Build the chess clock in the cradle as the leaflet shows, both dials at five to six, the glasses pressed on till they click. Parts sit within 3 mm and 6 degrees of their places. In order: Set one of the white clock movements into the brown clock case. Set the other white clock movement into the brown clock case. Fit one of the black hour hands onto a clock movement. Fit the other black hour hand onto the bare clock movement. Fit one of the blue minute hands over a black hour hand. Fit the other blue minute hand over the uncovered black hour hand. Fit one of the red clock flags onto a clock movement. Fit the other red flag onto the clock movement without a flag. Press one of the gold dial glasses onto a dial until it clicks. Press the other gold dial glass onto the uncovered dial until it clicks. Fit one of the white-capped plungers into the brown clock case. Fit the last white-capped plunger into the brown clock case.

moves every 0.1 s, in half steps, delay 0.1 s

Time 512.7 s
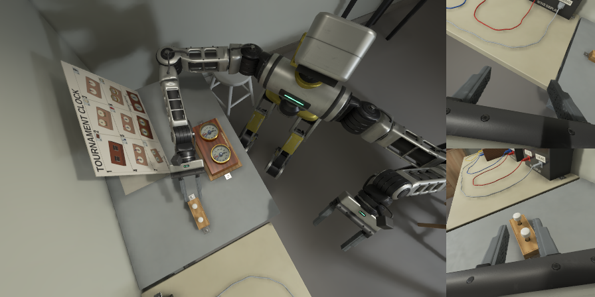C571 R479674264518534408402500481038e456647385 L581658236444558440427500569087e679648282

hold
hold
R500514493
R501528486
R502534480
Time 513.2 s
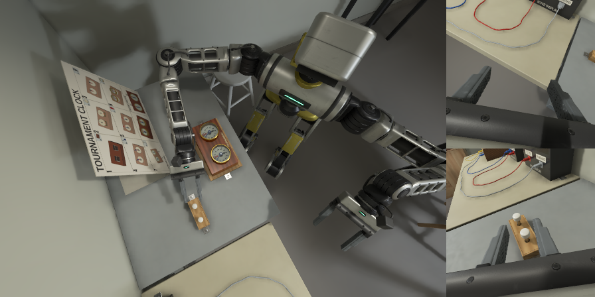C571 R479676263518534408402500481038e456648383 L581658236444558440427500569087e679648282

R502530480
R502524485
R500518488
R502512492
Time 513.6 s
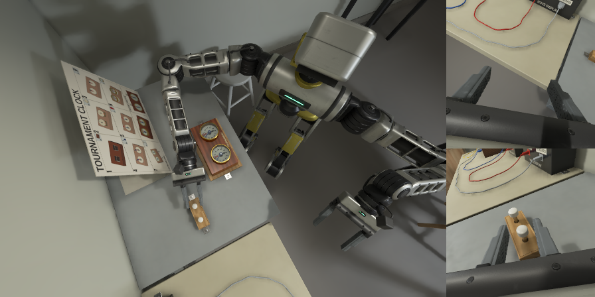C571 R480682259518534408402500481038e456651380 L581658236444558440427500569087e679648282

R500508493
R500506496
hold
hold
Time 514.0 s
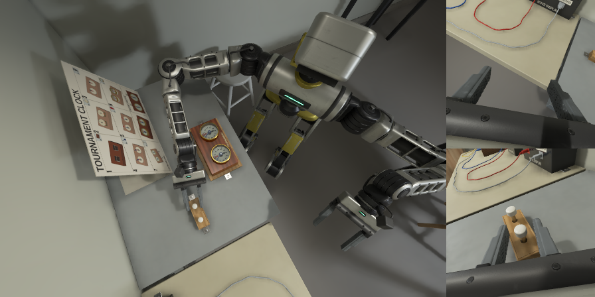C571 R480684257518534408402500481038e457653378 L581658236444558440427500569087e679648282

R500500500
R500500500502500499472
hold
hold
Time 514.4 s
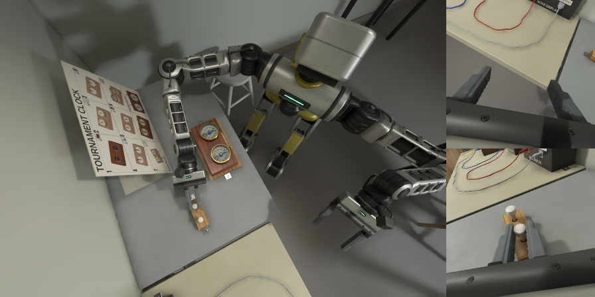C571 R480684257518535408402500481017e457653378 L581658236444558440427500569087e679648282

hold
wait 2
R500482500498500501504
R499464503502500499500e499468503 Le500498500
R494458518514508492500e498458513
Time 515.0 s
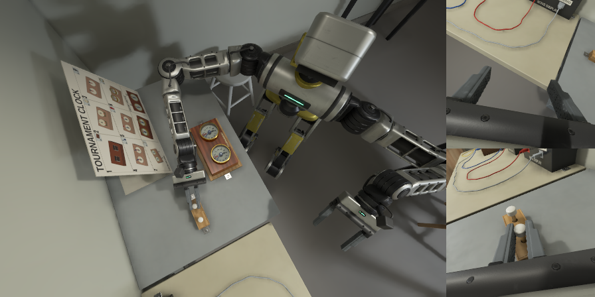C571 R480682257518534408402500481016e457650378 L581658236444558440427500569087e679648282

R487464536527518486500e498462523
R481478554536526482500e498462532
R481490564544528480500
R482500565547530478500
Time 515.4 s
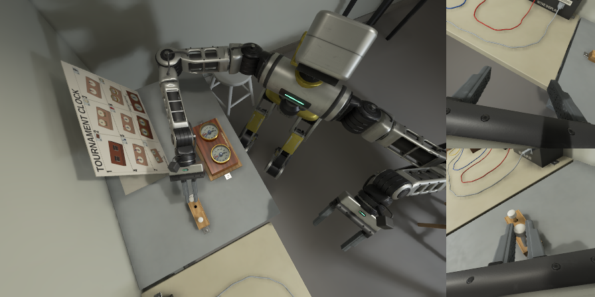C571 R477675266510552415401513497016e456641384 L581658236444558440427500569087e679648283

R483504567545530477500
R484506566545530477500
R483506564546530479500
R485506563546530479500
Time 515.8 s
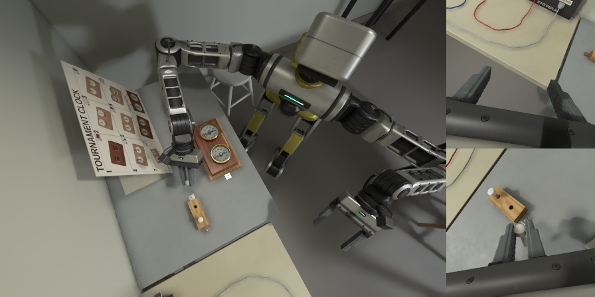C571 R473676281504577436407526526016e457636387 L581658236444558440427500569087e679648282

R487508562545530477500
R487508562546530476500
R488508564547530478500
R489510566546530479500
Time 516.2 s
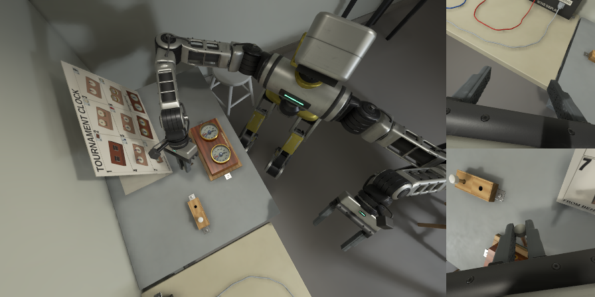C571 R470677295507593464421527555016e458633385 L581658236444558440427500569087e679648282

R488514568546530479500e503488493
R489518566546530479500
R489522563545528477500
R493532554540526480500
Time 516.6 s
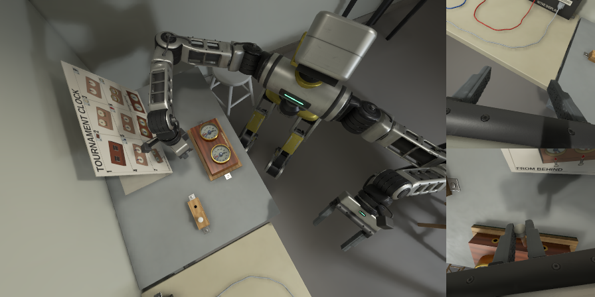C571 R468680309518598495440515579016e458632384 L581658236444557440427500569087e679648283

R496536543534522483500
R500534526528518488500
R500528512518512491500
R500516504510506496500
